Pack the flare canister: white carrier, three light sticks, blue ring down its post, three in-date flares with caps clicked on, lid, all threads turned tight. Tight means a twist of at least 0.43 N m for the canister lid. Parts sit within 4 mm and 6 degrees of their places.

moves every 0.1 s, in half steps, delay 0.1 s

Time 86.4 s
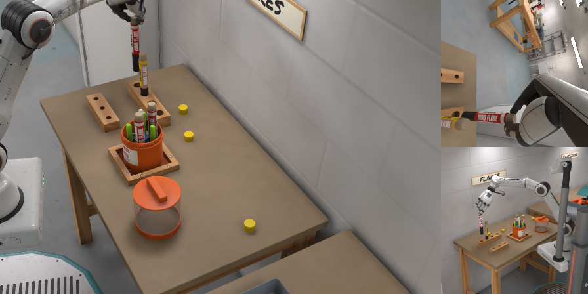C541 R437718668518585550406500534009t522544676i522585678m509564589r486561579l469559572e392666552

R497392482502524499500
R499398469502528499500
R500412452501530498500
R501430435501530498500
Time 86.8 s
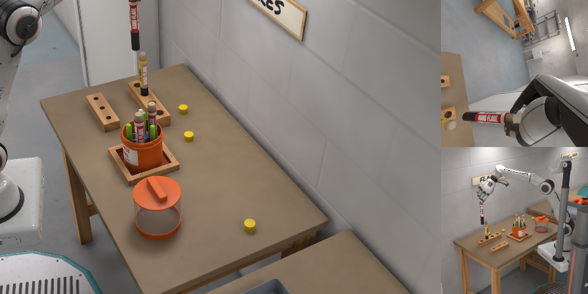C541 R437695663527585545415500553009t522544676i522585678m509564589r485561579l469559572e386661546

R502452418502530499500
R506470402500530500500
R505492394499528498500
R505506392499526498500
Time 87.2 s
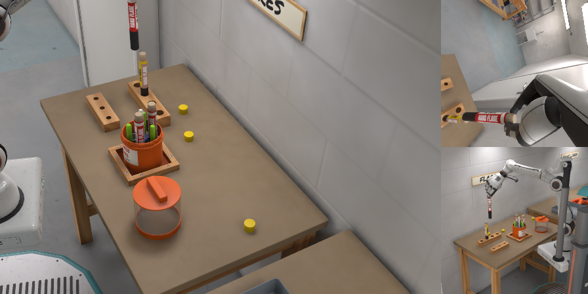C541 R439687645537585538429499570009t522544676i522585678m509564589r485561579l469559572e374653530

R505514392500526500500
R506516396498526501500
R507518393498524501500
R507518393498524499500
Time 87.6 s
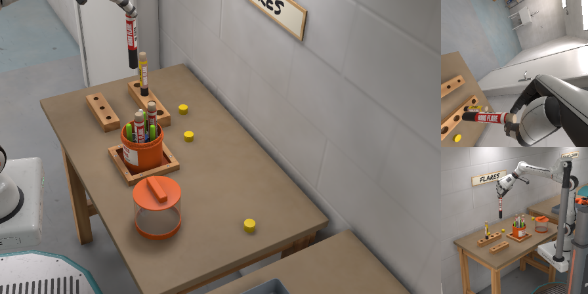C541 R441691621544585531444499583009t522544676i522585678m509564589r485561579l469559572e358649513

R508518395498524499500
R506518396496526501500
R506526402496526501500
R506536410498524499500
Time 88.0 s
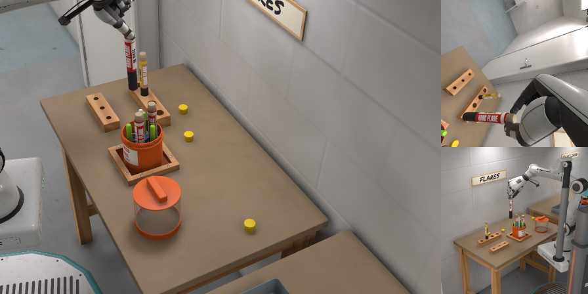C541 R442696598549585522461499592009t522544676i522585678m509564589r485561579l469559572e343651503

R506554431498522499500
R504568453496520501500
R503576474496518501500
R500574487498514499500
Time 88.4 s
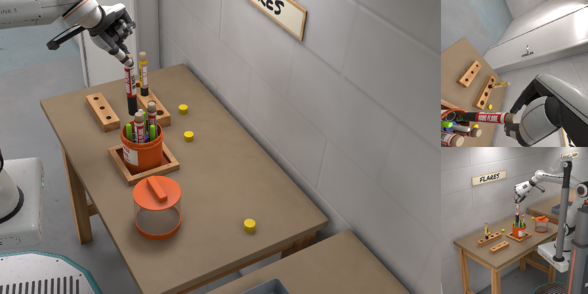C541 R443709584551585513477499597009t522544676i522585678m509564589r485561579l469559572e331654499

R499558496499510498500
R500540500500506500500
R500518500
hold
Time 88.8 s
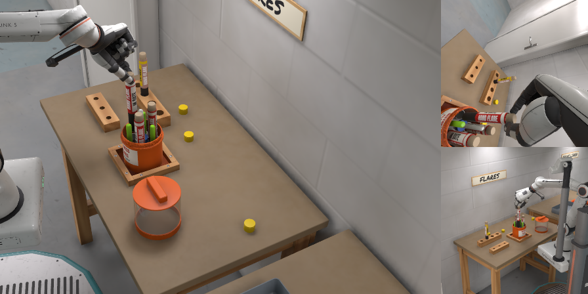C541 R444721583552585509483499599009t522544676i522585678m509564589r485561579l469559572e330654498

hold
R500498500
R500500500
R498510501
R494520502
